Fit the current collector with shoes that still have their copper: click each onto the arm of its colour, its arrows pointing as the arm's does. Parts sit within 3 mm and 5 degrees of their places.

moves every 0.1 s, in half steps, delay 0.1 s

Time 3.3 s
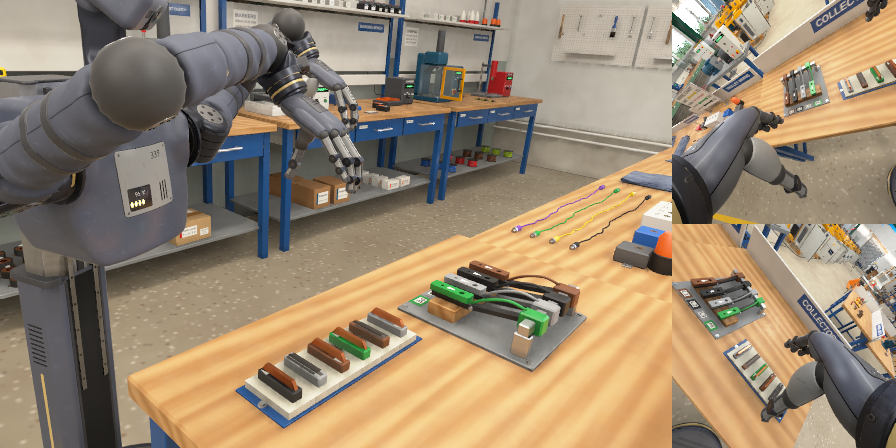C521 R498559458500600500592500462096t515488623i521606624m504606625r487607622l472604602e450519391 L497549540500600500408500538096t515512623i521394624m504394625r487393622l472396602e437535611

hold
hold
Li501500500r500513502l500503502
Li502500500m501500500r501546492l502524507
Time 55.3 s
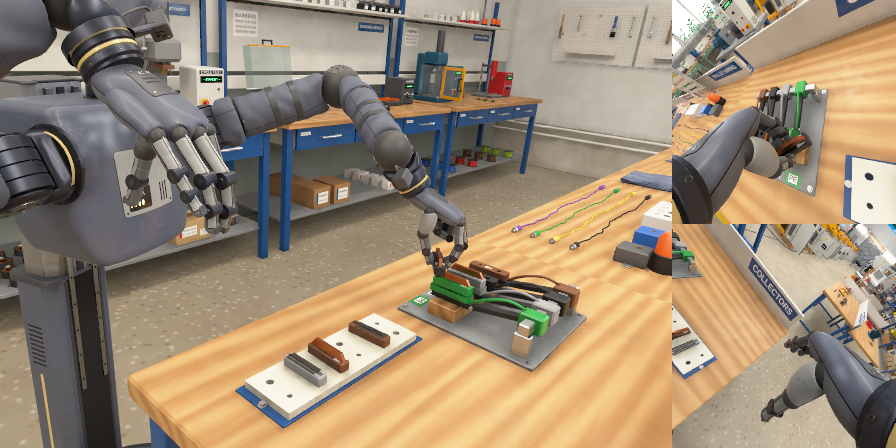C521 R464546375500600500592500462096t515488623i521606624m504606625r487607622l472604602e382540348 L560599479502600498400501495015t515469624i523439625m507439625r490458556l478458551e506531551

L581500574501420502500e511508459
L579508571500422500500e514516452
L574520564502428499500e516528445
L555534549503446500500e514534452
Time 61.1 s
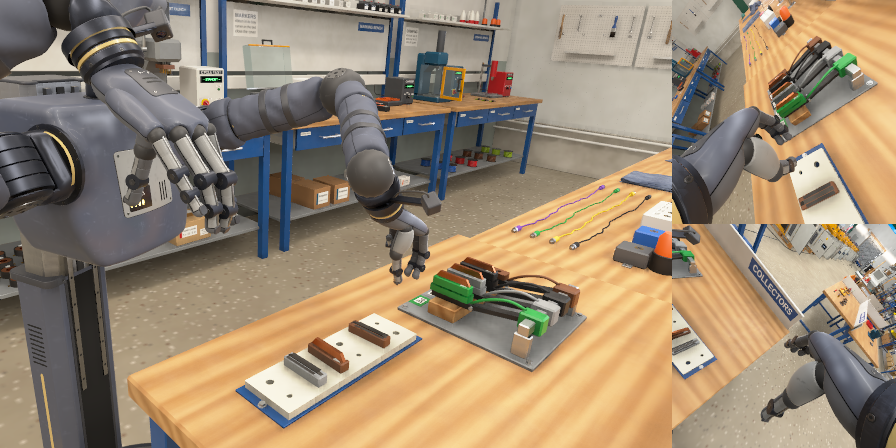C521 R464546375500600500592500462096t515488623i521606624m504606625r487607622l472604602e382540348 L533600455501600501433501426026t515474624i524433626m506433625r490460566l479461560e505530512

L404504417e473504422
L405510419498502501500
L412526424e480542427
L422548434e489580433
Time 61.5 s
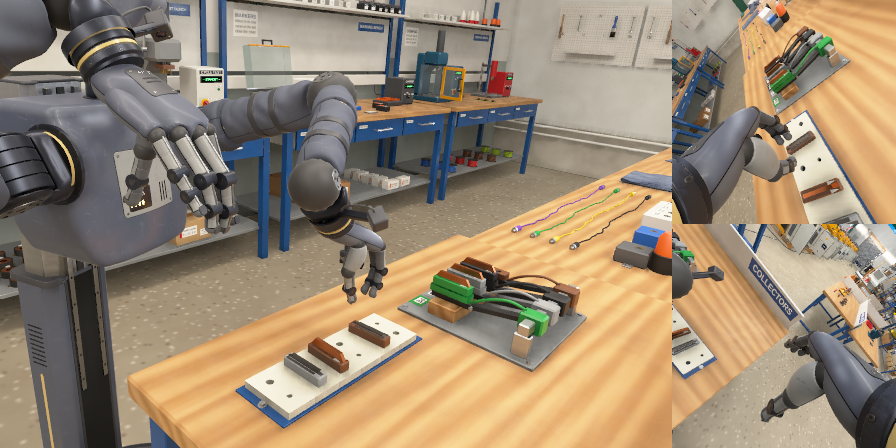C521 R463546375500600500592500462096t515488623i521606624m504606625r487607622l472604602e382540348 L512603437500600500432501427026t515474624i524433626m506433625r490460566l479461560e500534495

L446558453e495592451
L476556478e501576479
L495540496e505548496
Le504520502
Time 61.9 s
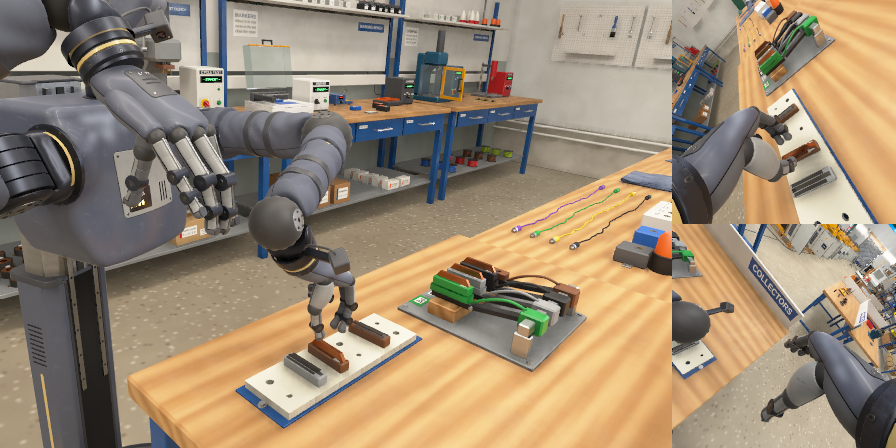C521 R464547375500600500592500462096t515488623i521606624m504606625r487607622l472604602e382540348 L505614431500600500432500427026t515474624i524433626m506433625r490460566l479461560e500550489

hold
L498500501
hold
hold
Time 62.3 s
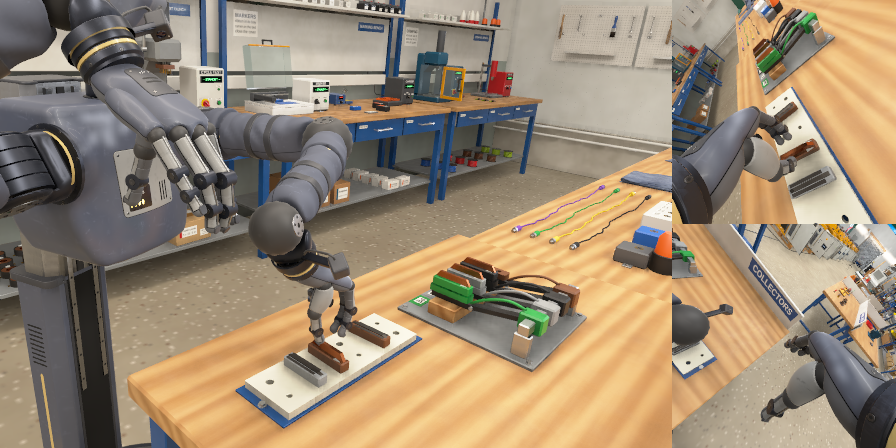C521 R464546375500600500592500462096t515488623i521606624m504606625r487607622l472604602e382540348 L505615431500600500432500427026t515474624i524433626m506433625r490460566l479461560e500550489

hold
L500518500e502522503
L500534500e504548502
Re500500500 L500538500e504552502
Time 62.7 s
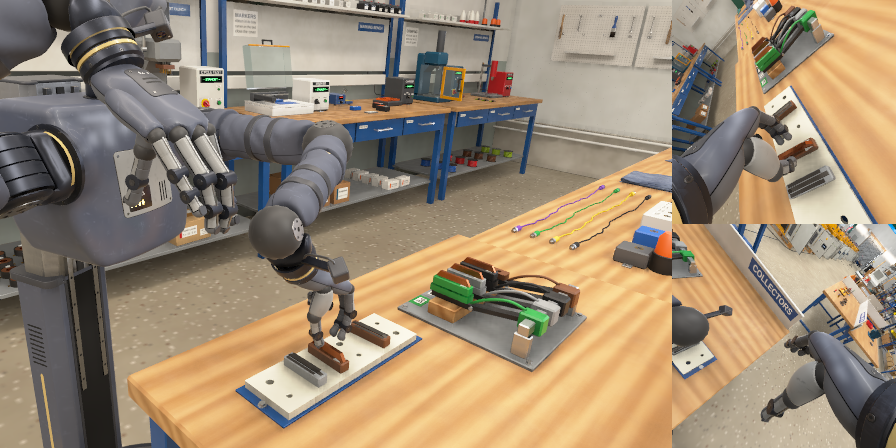C521 R463546375500600500592500462096t515488623i521606624m504606625r487607622l472604602e382540348 L505618431500600500432500427026t515474624i524433626m506433625r490460566l479461560e500555489

L500532500e500542500
L498524501e501528504
L498514501
hold
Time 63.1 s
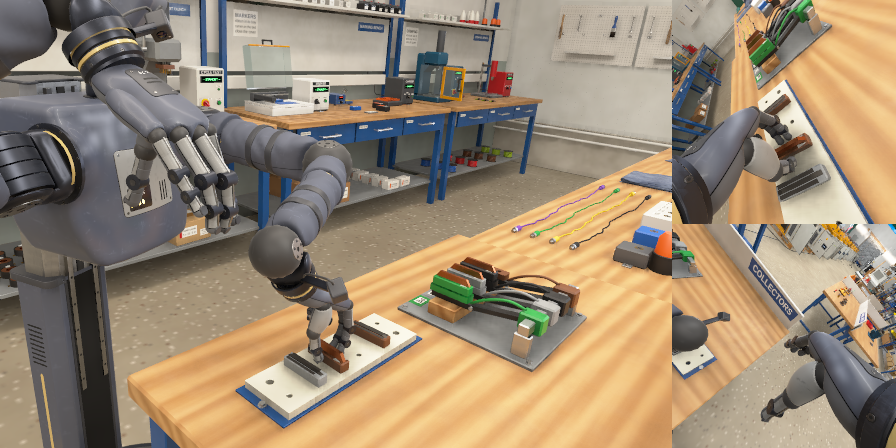C521 R464547375500600500592500462096t515488623i521606624m504606625r487607622l472604602e382540348 L505624431500600500432500427026t515474624i524433626m506433625r490460566l479461560e500562489

hold
L500500500
hold
Lt500497500i500505500m500504500
Lt500496500m500505500
Li500506500m500505500
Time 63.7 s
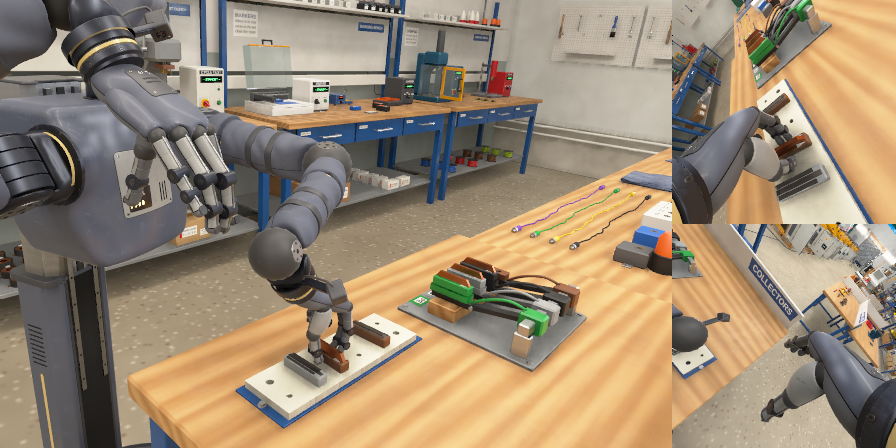C521 R464546375500600500592500462096t515488623i521606624m504606625r487607622l472604602e382540348 L505624431500600500432500427021t515472624i524437626m506436625r490460566l479461560e500562489

Lt500496501i500506500m500505500
Li500501500m500506500
Lt500497499i499503499m500502499
Lt501489496i498507497m500505497r500500498l500499498
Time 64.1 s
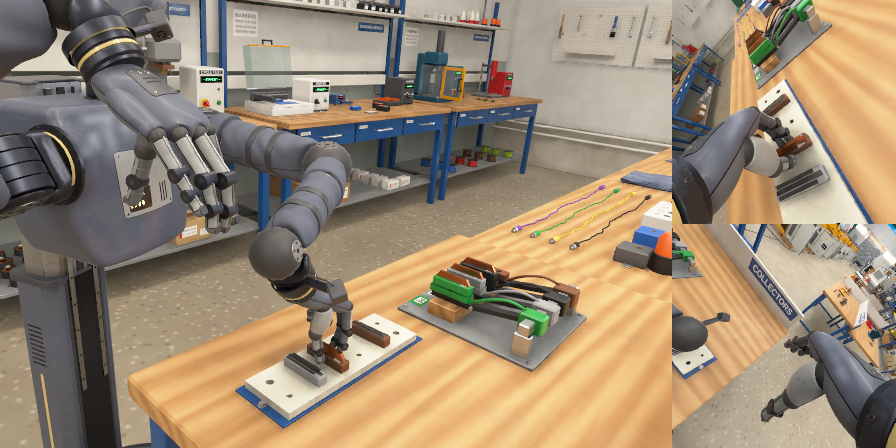C521 R464546375500600500592500462096t515488623i521606624m504606625r487607622l472604602e382540348 L505624431500600500432500427017t515471625i524438626m506439626r490460566l479461560e500562489

Lt502481493i498511496m499508495r500500497l501500497
L500498500t502480493i498511496m499509496l501500497
L500482500t502479493i498512496m499510496r500500497l501499497
L500460500t502480493r500500497l501500498
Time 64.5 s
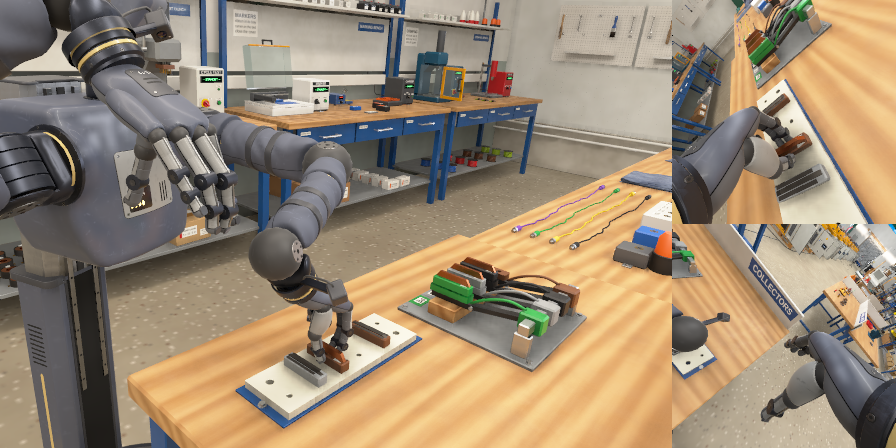C521 R464546375500600500592500462096t515488623i521606624m504606625r487607622l472604602e382540348 L505623431500600500432500427015t515469624i524439625m506439625r490460562l479461556e500561489

L501430502l500500498e502452506
L507408510r500500497l500500498e503426508
L532408529e511414532
L557424552r500499497l500499498e514404552
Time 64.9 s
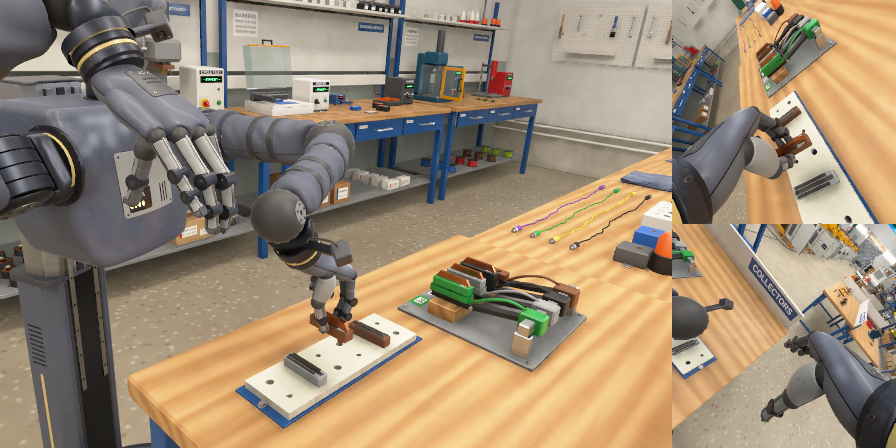C521 R464546375500600500592500462096t515488623i521606624m504606625r487607622l472604602e382540348 L508605433500600500432500427015t515469624i524440625m506439625r491460559l479460554e502547493

L579454571500500500500e512402569
L589478580e515434576
L594492584r499499499l500499499e522472581
L594498584e523494580
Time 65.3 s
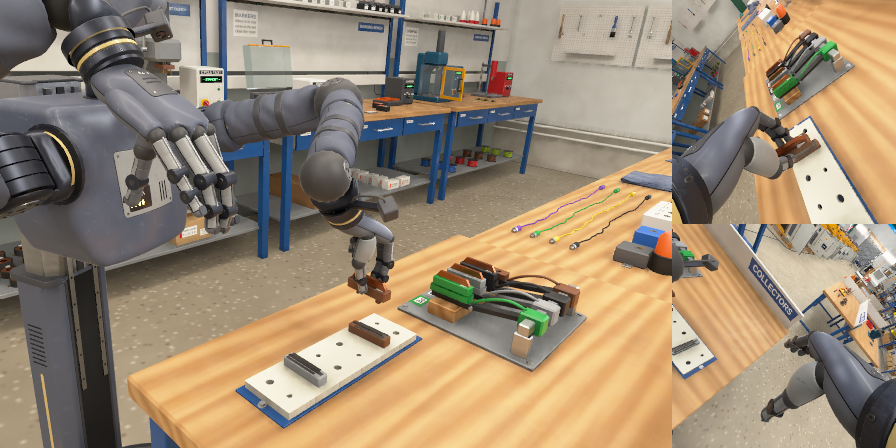C521 R464546375500600500592500462096t515488623i521606624m504606625r487607622l472604602e382540348 L526599450500600500432500427015t515469624i524440625m506439625r490459557l479459552e505533509

L593498582e519500578
L593500582500500497500r500499499l500499499e515502572
L593500582e511504567
L593498582e509506564
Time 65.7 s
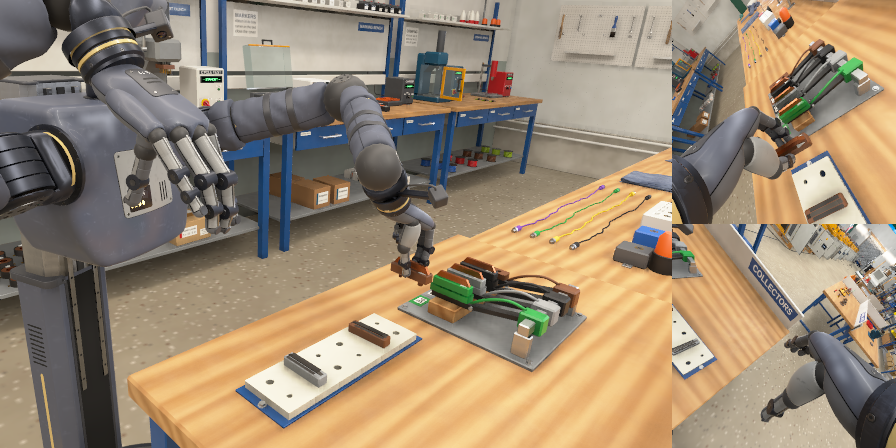C521 R464546375500600500592500462096t515488623i521606624m504606625r487607622l472604602e382540348 L546599468501600500432500427015t515469624i524440625m506439625r490458556l478458551e508534525

L593498582e505506556
L590500582e504512552
L590498582e505520549
L593500582e503520540
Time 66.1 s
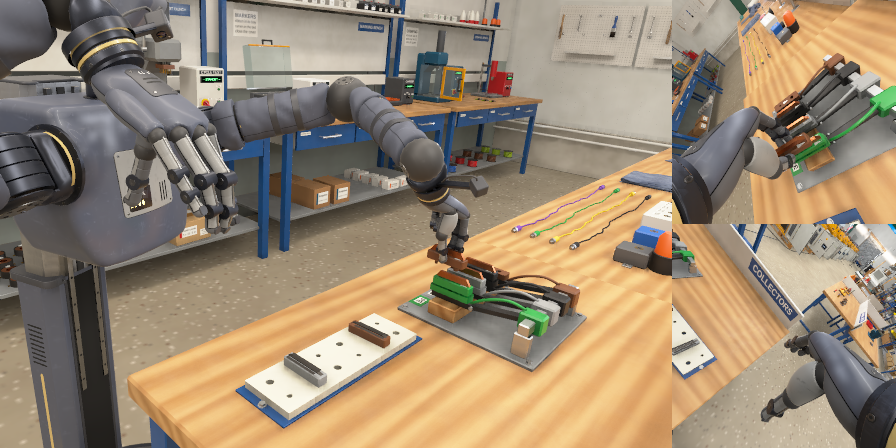C521 R464546375500600500592500462096t515488623i521606624m504606625r487607622l472604602e382540348 L566599486501600500432500427015t515469624i524440625m506439625r490457556l478458551e509536537

L593502582e503518528
L592502581500500497500e503516518
L585512576
L573526565
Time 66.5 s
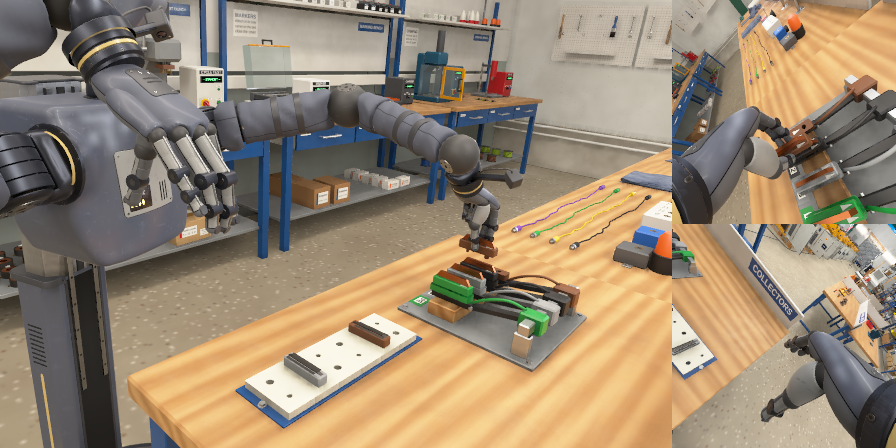C521 R464546375500600500592500462096t515488623i521606624m504606625r487607622l472604602e382540348 L585600504501600500432501427014t515469624i524440625m506439625r490457556l478458551e510541542

L546534540
L519536515
L503524500
hold
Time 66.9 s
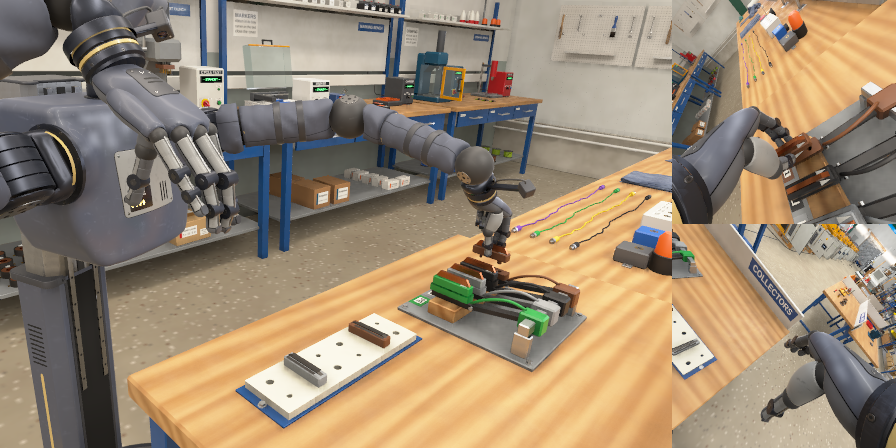C521 R464546375500600500592500462096t515488623i521606624m504606625r487607622l472604602e382540348 L591607509501600500432501427014t515469624i524440625m506439625r490457556l478458551e511546541

hold
hold
hold
L503506498502498503500
L505514496504498505500
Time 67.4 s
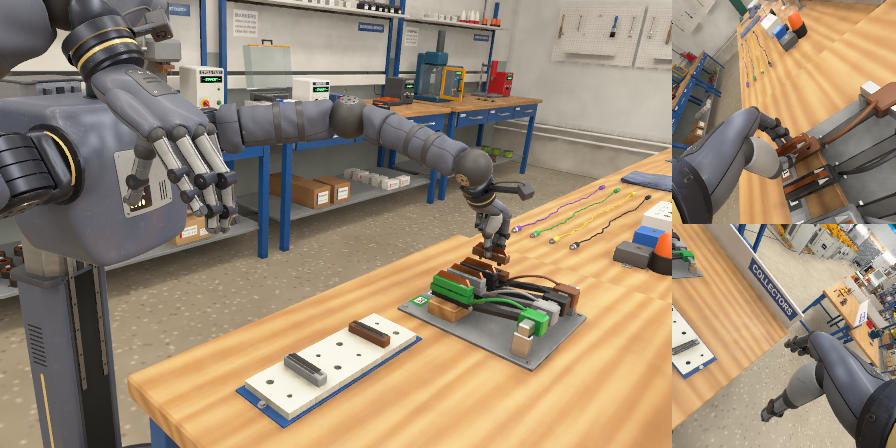C521 R464546375500600500592500462096t515488623i521606624m504606625r487607622l472604602e382540348 L591607509502600500432501427014t515469624i524440625m506439625r490457556l478458551e511546540

L502516496
L502512499
L500512503t501480493r500499500
L500510503
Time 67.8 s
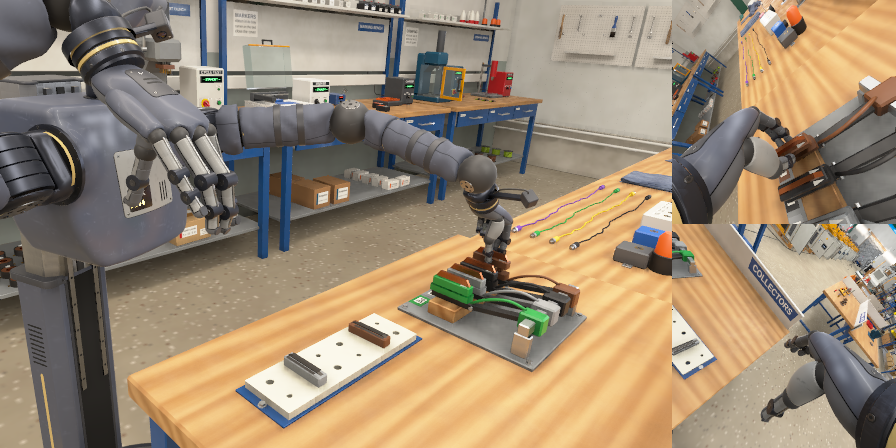C521 R464546375500600500592500462096t515488623i521606624m504606625r487607622l472604602e382540348 L592610509500600502432501426014t515469624i524440625m506439625r490457556l478458551e512548538

L500506500
hold
L499500498
hold
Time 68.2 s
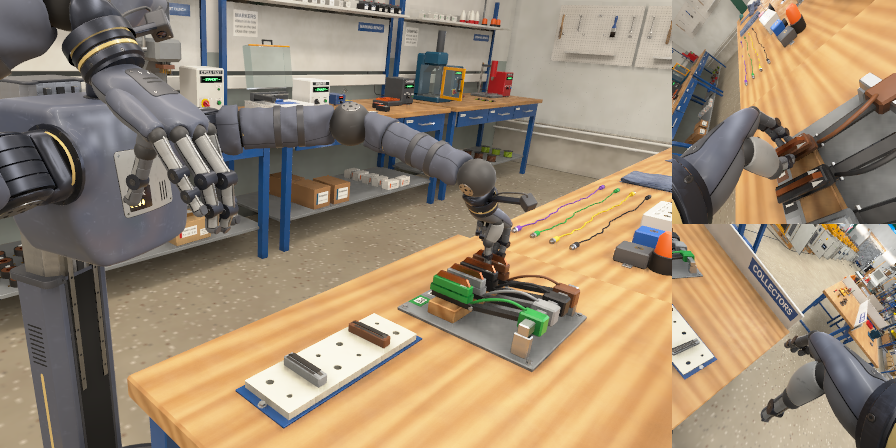C521 R464546375500600500592500462096t515488623i521606624m504606625r487607622l472604602e382540348 L592612509500600502432501426014t514469624i524440625m506439625r490457556l478458551e512549538

L500500500t502476491i498513496m500512495
L500510500t504468486i497517493m500515492
L499520498t504467485i497518493m499516492
L499526498t504466485i497519493m499517492
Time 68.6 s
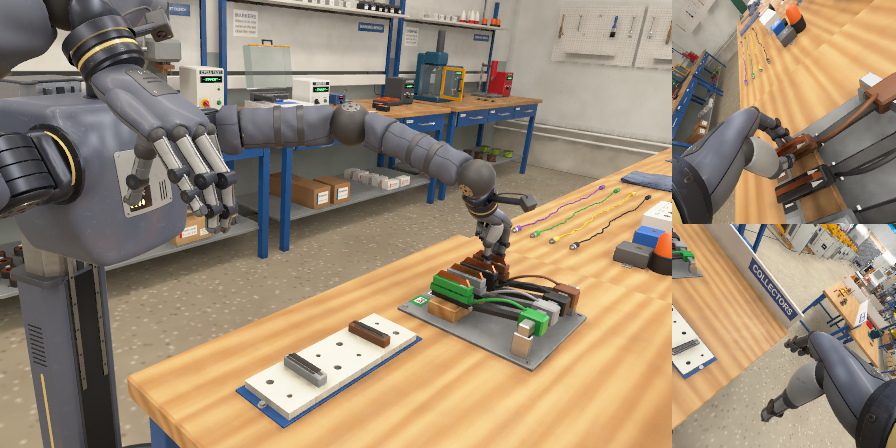C521 R464546375500600500592500462096t515488623i521606624m504606625r487607622l472604602e382540348 L592612509500600502432501426014t514469624i523440625m507439625r490457556l478458551e512549538

L500534500500500503500
L500534500
Lt505467485i497519492
L502520499
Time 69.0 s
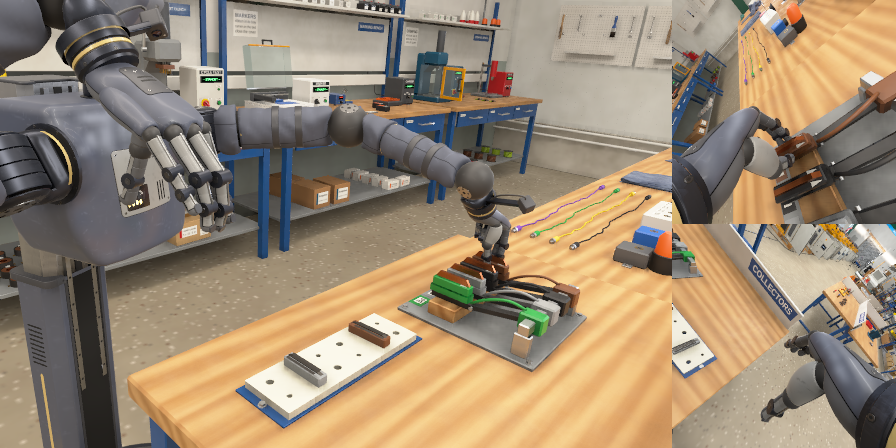C521 R463546375500600500592500462096t515488623i521606624m504606625r487607622l472604602e382540348 L592613509501600501433501426013t514468624i524440626m508439625r490457556l478458551e512550538

L502508499e499490496
L502498499e500490497
L500492497e500494500
L500492497
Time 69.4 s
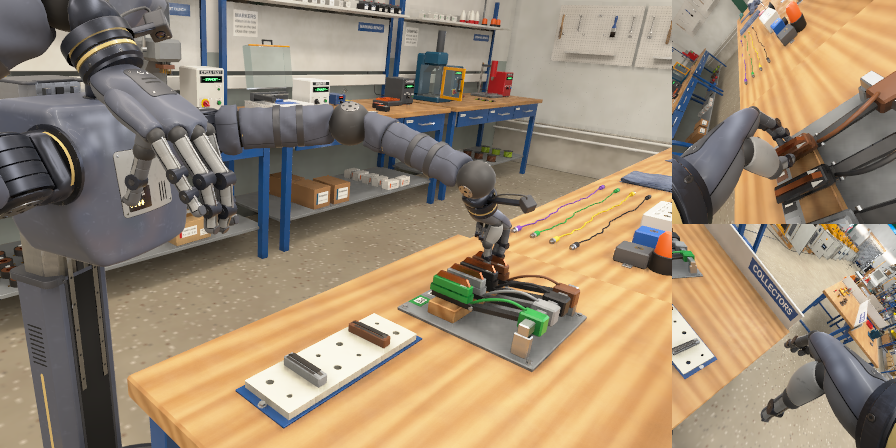C521 R464546375500600500592500462096t515488623i521606624m504606625r487607622l472604602e382540348 L592612509499600502433500426014t514469624i524440626m508440625r490457556l478458551e512548538

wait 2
Lt503474490i497514495m498513494
Lt501491497i499505498m499505498
Lt500501500i500499500m500499500
Lt500502500i500498500m501498500
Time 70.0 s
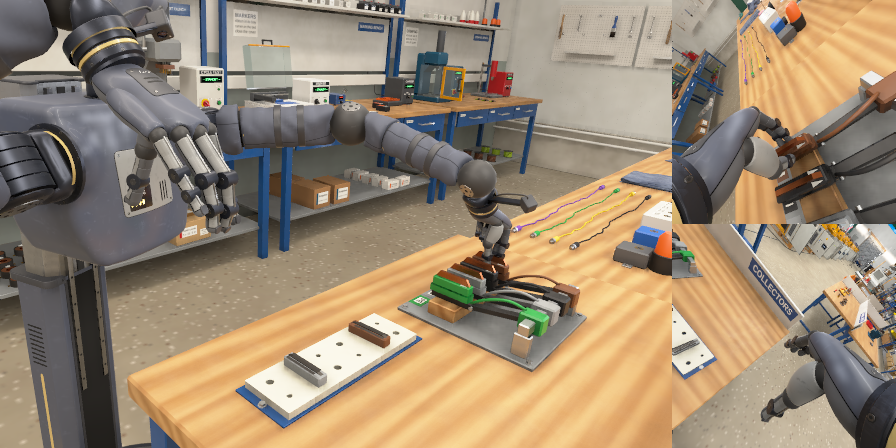C521 R464546375500600500592500462096t515488623i521606624m504606625r487607622l472604602e382540348 L592612509499600502433500426016t514470624i524439626m507439626r490457556l478458551e512548538

Lt500503500i500497500m501497500
Lt500504500i500496500m500496500
Lt501504500i500493499m499494499r500502503l501502503
Lt501502500i500496499m499496499r500501503l501503504
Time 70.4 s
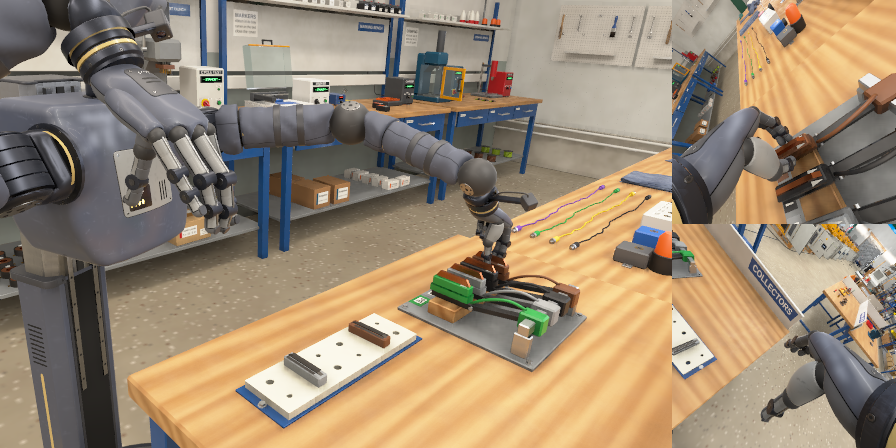C521 R464546375500600500592500462096t515488623i521606624m504606625r487607622l472604602e382540348 L592611509499600501432500426025t514474624i524434626m508434626r490457557l478458551e512548538

Li500498500m499498500r500502506l500501504
Lm499500500r500501504l500501502
L498496501l500500502
L498482501t500499500r500500502
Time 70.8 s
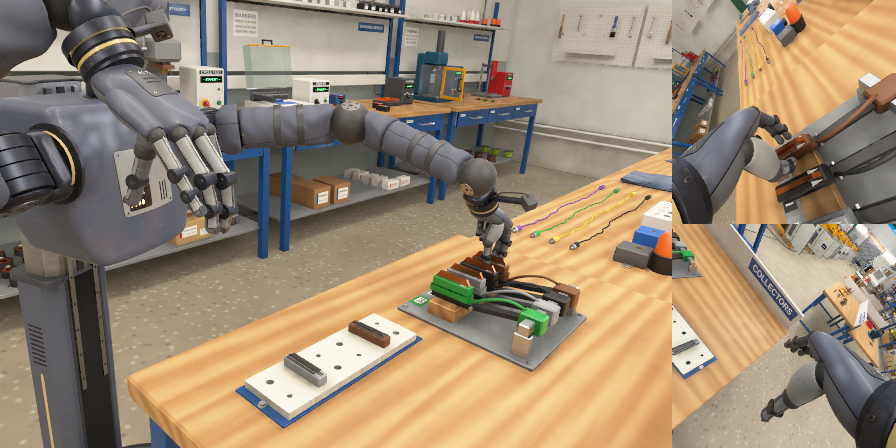C521 R464546375500600500592500462096t515488623i521606624m504606625r487607622l472604602e382540348 L592611509499600502432500426028t515475624i524432626m506432625r490459562l478460556e512548538

L498464501r500500502l500500502
L497440502499502498500r500500502
L491420504499508498500r500500502l500500502
L471412515500526500500r500500502e480446566
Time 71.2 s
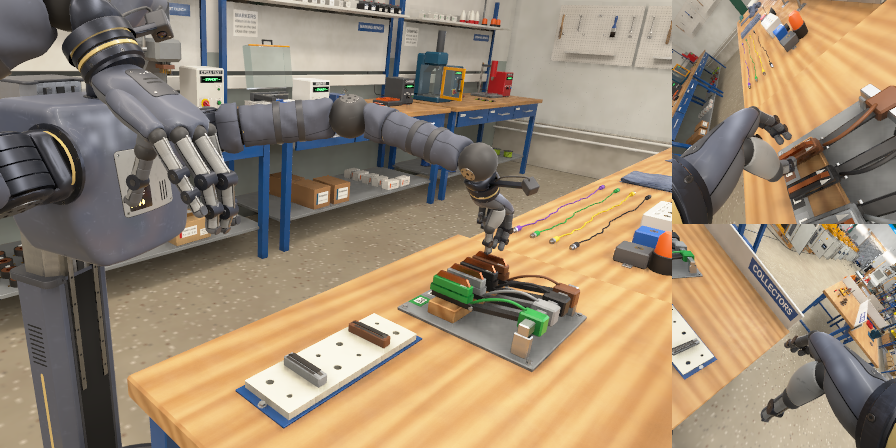C521 R464547375500600500592500462096t515488623i521606624m504606625r487607622l472604602e382540348 L590597509500600501429501430027t515474624i524432626m506432625r490459565l478460558e510542542

L451416522498544501500e468444600
L441432528498552501500l501500501
L441450525498550501500
L455466520500540500500l501501501
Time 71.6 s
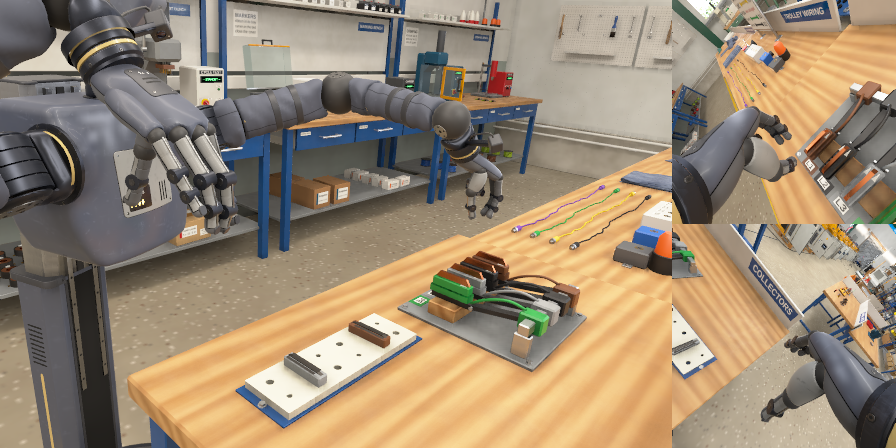C521 R463546375500600500592500462096t515488623i521606624m504606625r487607622l472604602e382540348 L579584514500600501410500456027t515474624i524432626m506432625r490459566l479460559e503534563

L473478511500526500500
L488490504498512501500
L496496501498504501500
hold
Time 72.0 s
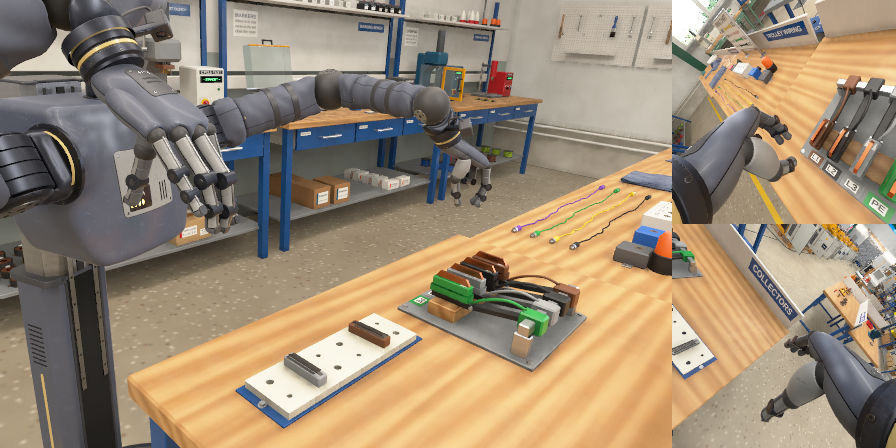C521 R464546375500600500592500462096t515488623i521606624m504606625r487607622l472604602e382540348 L576581516500600500405500468027t515474624i524432626m506432625r490459566l479461560e499534570

hold
hold
hold
hold
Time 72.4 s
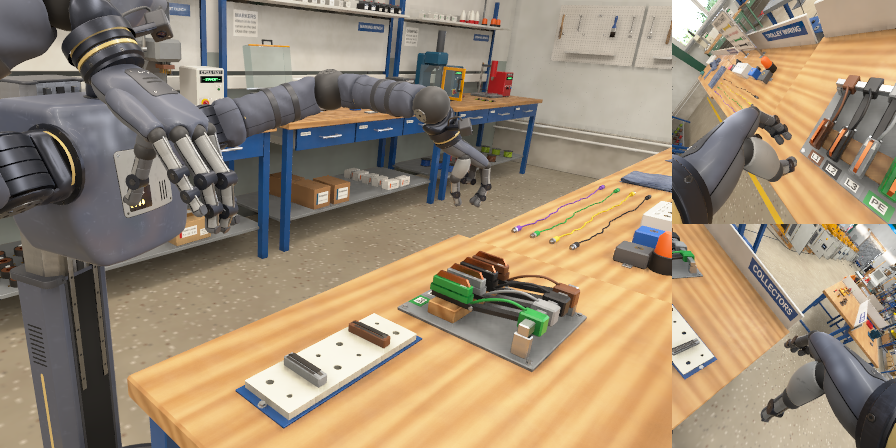C521 R464546375500600500592500462096t515488623i521606624m504606625r487607622l472604602e382540348 L576581516500600500405500468027t515474624i524432626m506432625r490459566l479461560e499534570

hold
hold
hold
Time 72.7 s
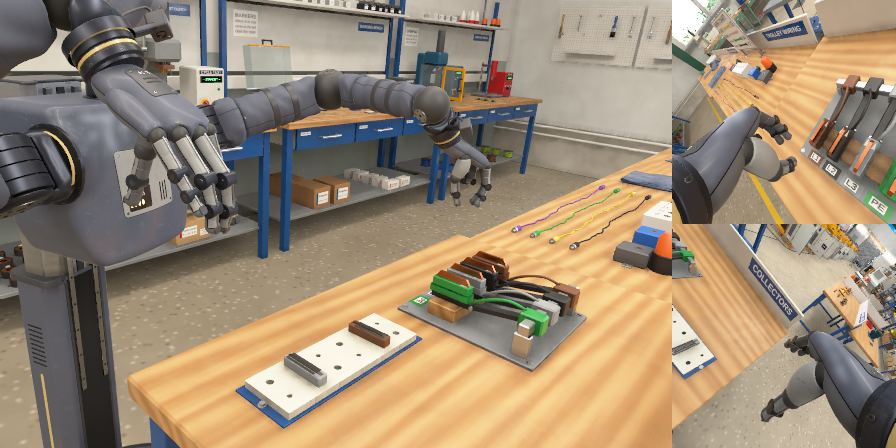C521 R464546375500600500592500462096t515488623i521606624m504606625r487607622l472604602e382540348 L576581516500600500405500467027t515474624i524432626m506432625r490459566l479461560e499534570

hold
hold
hold
hold
L500500500
done
